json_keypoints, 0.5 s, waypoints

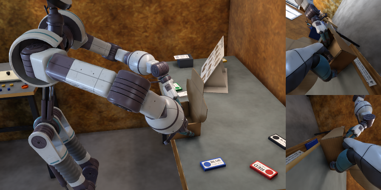R 669 -72 31, 63 26 -73, -31 95 7, 3, tips 22 48 152, 30 72 153, 7 71 155. L 627 151 52, 42 6 -90, -16 99 0, 20, tips 22 -40 150, 29 -82 152, 6 -78 151. Base. Camera 487 -1346 946, -4 88 -47, 100 0 -7
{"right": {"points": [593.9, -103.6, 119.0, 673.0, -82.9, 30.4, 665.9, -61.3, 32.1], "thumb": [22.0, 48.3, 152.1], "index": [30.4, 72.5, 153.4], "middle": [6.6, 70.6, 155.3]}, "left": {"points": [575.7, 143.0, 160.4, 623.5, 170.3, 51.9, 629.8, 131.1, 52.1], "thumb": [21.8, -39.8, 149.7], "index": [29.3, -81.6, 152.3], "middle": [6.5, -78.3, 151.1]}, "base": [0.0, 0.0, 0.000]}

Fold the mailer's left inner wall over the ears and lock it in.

{"right": {"points": [592.4, -105.4, 107.5, 672.6, -81.6, 20.8, 666.1, -62.7, 22.3], "thumb": [24.5, 76.8, 139.8], "index": [29.5, 56.8, 146.9], "middle": [7.0, 57.0, 148.5]}, "left": {"points": [596.3, 143.8, 139.6, 636.8, 163.8, 27.5, 641.3, 136.0, 27.7], "thumb": [23.7, -58.3, 145.1], "index": [29.3, -76.5, 151.1], "middle": [6.1, -73.0, 151.4]}, "base": [0.0, -0.2, -0.001]}
